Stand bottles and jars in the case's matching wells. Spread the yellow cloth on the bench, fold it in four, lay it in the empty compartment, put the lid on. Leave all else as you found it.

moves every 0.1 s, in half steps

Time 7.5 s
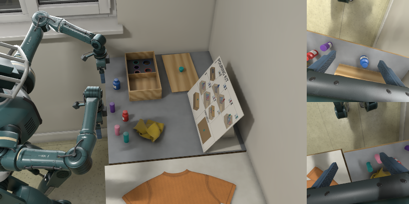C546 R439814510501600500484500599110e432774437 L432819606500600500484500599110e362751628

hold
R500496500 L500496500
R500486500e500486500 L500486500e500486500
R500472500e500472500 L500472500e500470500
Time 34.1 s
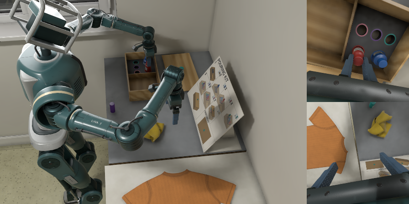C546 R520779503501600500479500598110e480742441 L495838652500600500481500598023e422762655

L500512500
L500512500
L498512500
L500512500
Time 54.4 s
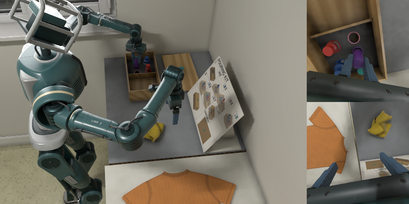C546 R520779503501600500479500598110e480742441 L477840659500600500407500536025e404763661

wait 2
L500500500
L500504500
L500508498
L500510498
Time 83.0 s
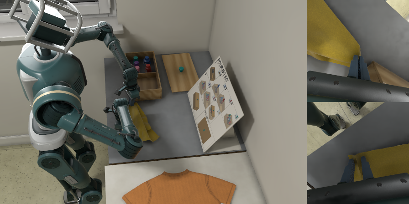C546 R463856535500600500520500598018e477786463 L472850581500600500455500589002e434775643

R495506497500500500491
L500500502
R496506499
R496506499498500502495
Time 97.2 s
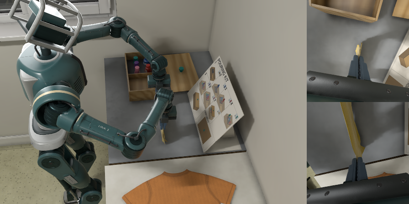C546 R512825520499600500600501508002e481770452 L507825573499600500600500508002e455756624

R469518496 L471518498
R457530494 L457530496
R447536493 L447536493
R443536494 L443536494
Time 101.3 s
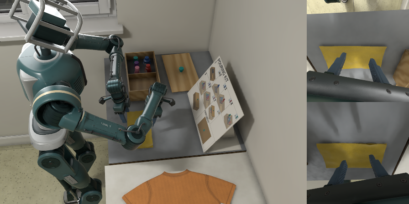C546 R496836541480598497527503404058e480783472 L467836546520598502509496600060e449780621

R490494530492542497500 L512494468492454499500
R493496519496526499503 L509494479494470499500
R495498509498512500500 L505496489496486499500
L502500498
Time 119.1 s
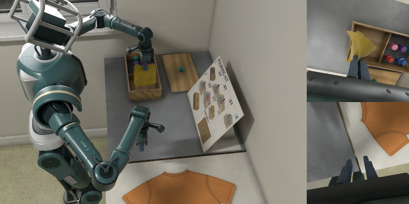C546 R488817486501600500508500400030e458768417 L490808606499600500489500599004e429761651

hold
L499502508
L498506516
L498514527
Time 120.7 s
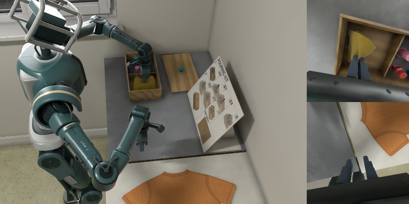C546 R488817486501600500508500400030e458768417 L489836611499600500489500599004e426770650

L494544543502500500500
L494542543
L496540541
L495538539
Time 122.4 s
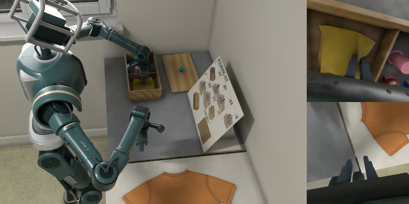C546 R488817486501600500508500400030e458768417 L487852627499600500489500599009e420775652

L499500504
L499500506500500500511
L499496508
L499488510
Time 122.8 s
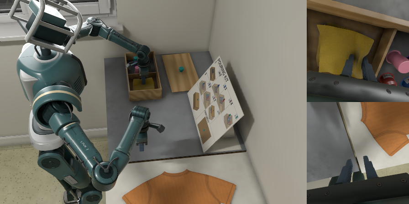C546 R488817486501600500508500400030e458768417 L487852628499600500489500599022e420774652

L499470508e497482508
L499452508500500500507e494472513
L501430506500498498500
L501414506501496496515
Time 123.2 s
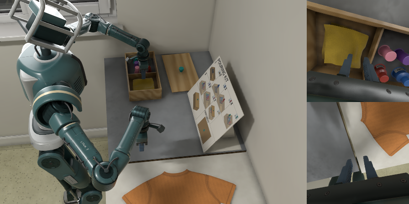C546 R488817486501600500508500400030e458768417 L487840630501600500488500599033e418769655

L502410512504488485500
L501416522507478475514
L500426530509470464500
L500438532509466460500
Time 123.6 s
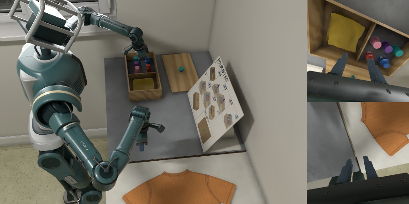C546 R488817486501600500508500400030e458768417 L487823635520598508471498596052e409763660

L500454526507472467500
L501470518505480477500
L501486508
L500496502501498496500
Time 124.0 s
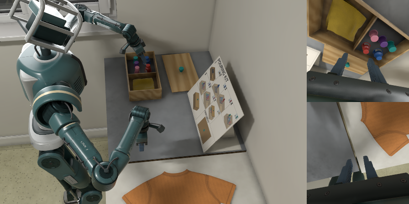C546 R488817486501600500508500400030e458768417 L487818638533594514459501591052e401760662

hold
hold
hold
L498500502500498502500 B500500499
L495500505 B500500497
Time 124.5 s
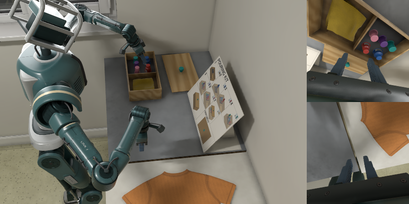C546 R488817486501600500508500400030e458768417 L487818639533593514459500591052e401760662

L491500509500498500500 B500500494
L488500512500498500500 B500501492
L486500512500496500500 B500501490
L482500515500494500500 B500501488
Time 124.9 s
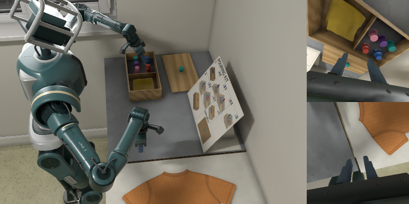C546 R487817484501600500506500400030e456768416 L487817639533593514459500591052e401759663

L478500517500494500500 B500500486
L476500519500494500500 B500501484
L473500522500494500500 B500501482
L471500524500492500500 B499501481
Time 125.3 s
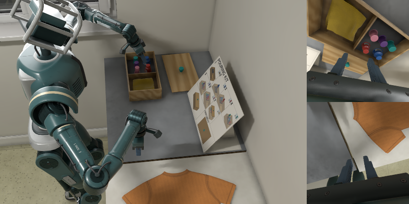C546 R485817480501600500501500400030e450768413 L487818639533593514459500591052e402757664

L469500527500492500500 B499501480
L467500527500492500500 B500501478
L466500529500490500500 B500501477
L466500529500490500500 B500502476
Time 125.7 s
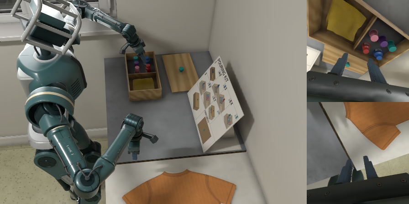C546 R482817475501600500495500400030e443768409 L487818638533593514459500591052e403754664

L464500529500490500500 B500502476
L462500530500490500500 B500501476
L464500531500490500500 B500501476
L464500529500492502500 B499501476
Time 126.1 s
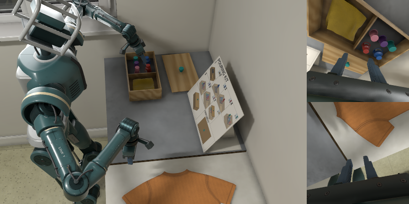C546 R477817468501600500488500401030e434768406 L487818638533593515459500591052e404750665

L464500529500492502500 B499502476
L464500529500490500500 B500502477
L466500529500490500500 B500501477
L470500529500492500500 B500501478
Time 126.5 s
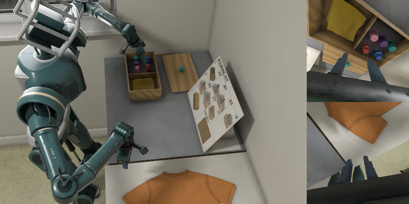C546 R473817462501600500481500402030e425768404 L487818639533593515459500591052e405746664

L471498524500492500500 B500501479
L473498524500492500500 B500501481
L475502522500494500500e470492500 B500501483
L476500519500494500500 B500501485
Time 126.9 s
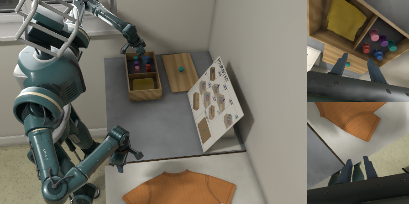C546 R469817458501600500475500403030e418768402 L488818638533593514459500591052e406743664

L480498517 B500501487
L482500515500496500500 B499501488
L486502512500496500500 B499500490
L489500510500496500500 B500500493
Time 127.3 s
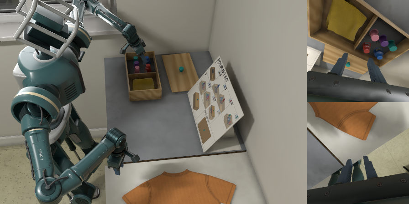C546 R466817455501600500472500404030e413768402 L488818638533593514460500592052e406741663

L495500505 B500500495
L498500502
L498500502
hold
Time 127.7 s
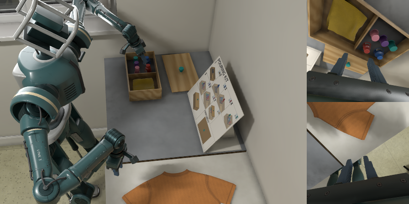C546 R465817455501600500471500404030e412768401 L488818638533593514460500592052e407740663

hold
hold
L515502504
L534502511500498500500
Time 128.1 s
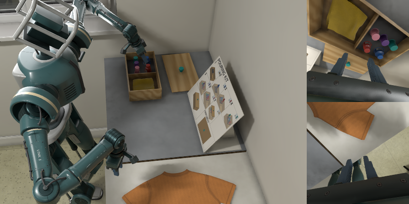C546 R465817455501600500471500404030e412768401 L490818639533593514460500591052e407741663

L561504520
L584506525500496500500
L597508529
L601508530502496500500
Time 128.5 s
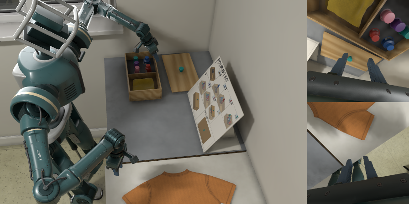C546 R465817455501600500471500404030e412768401 L505819643532594515458500591052e419747662

L603510532502496500500
L603516532
L599528530500498498500
L593540527502498498500
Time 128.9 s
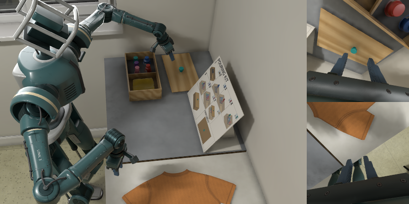C546 R465817455501600500471500404030e412768401 L528824650532594515455500590052e436756657

L586548526
L578550525e574532453
L559542520
L540526513
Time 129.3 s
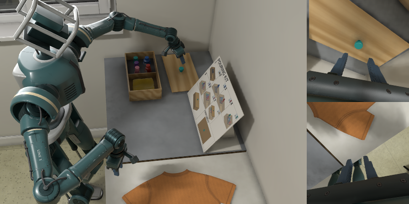C546 R465817455501600500471500404030e412768401 L542832654532594516455500589052e451763648

L519512505
L506504503
L500500502
hold
L500502500
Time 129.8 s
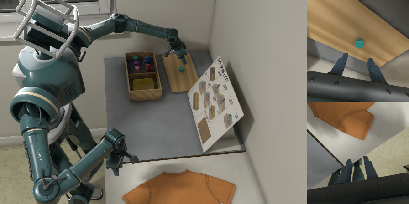C546 R465817455501600500471500404030e412768401 L545834655532593516455500589052e454764646

L500514502
L502530502
L502548502
L502560502
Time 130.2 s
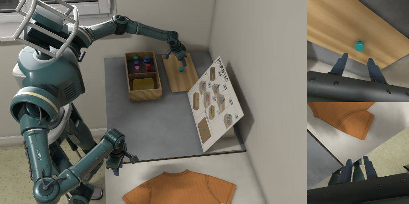C546 R465817455501600500471500404030e412768401 L545840655532593516455500589052e455767644

L500560502
L500552502
L500538502
L500526500
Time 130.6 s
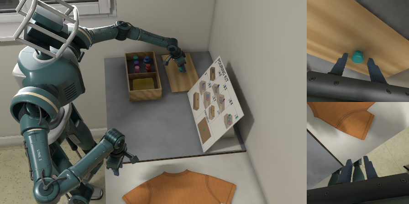C546 R465817455501600500471500404030e412768401 L545851656532593516455500589052e458772640

L500512500
hold
hold
L500500500500500500460
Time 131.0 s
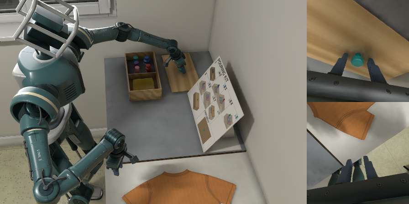C546 R465817455501600500471500404030e412768401 L545853656532593516455500589052e458773639

L500500500500500500460
L500500500500500500460
L500500500500500500461
L500500500
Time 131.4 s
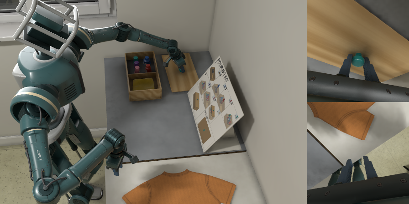C546 R465817455501600500471500404030e412768401 L545853656532593516455500589029e458773639

hold
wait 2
L500486500
L500468500
L502438500
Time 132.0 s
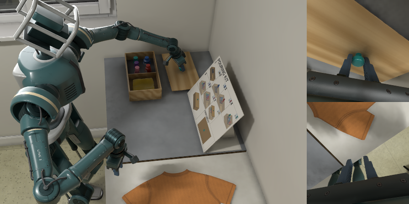C546 R465817455501600500471500404030e412768401 L545850656532593516455500589029e457772641

L498414500
L492406497
L479414493
L456440486
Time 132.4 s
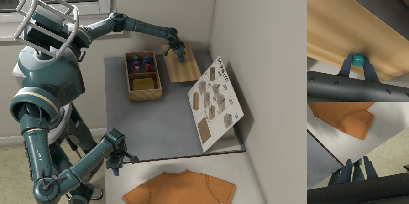C546 R465817455501600500471500404030e412768401 L543832655532593516455500589029e452764647

L432462479
L412484474498502502500
L401492470
L395498468498502500500
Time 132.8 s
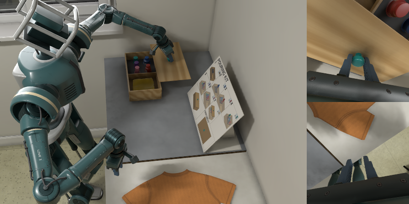C546 R465817455501600500471500404030e412768401 L523827649532593516456500590029e437757657

L394500466500502500500
L394500466
L395500468498502502500
L397502470498504502500
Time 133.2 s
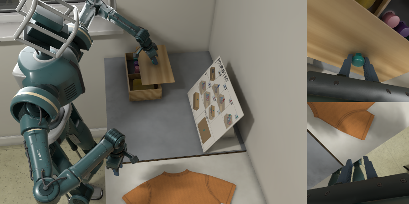C546 R465817455501600500471500404030e412768401 L501827643532593516457500590029e422748662

L405504473e439466509
L424510476
L449514483
L473518492
